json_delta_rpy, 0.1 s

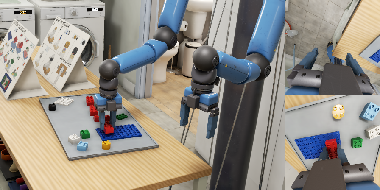R 499 -186 50, 0 1 -100, 92 -39 0, 31. L 495 229 207, 0 0 -100, 0 -100 0, 94. Base. Camera 1514 974 808, -67 -65 -38, -71 70 7

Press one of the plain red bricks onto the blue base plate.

{"right": {"position": {"x": -0.1, "y": 0.0, "z": -1.0}, "grip": 0.21}}
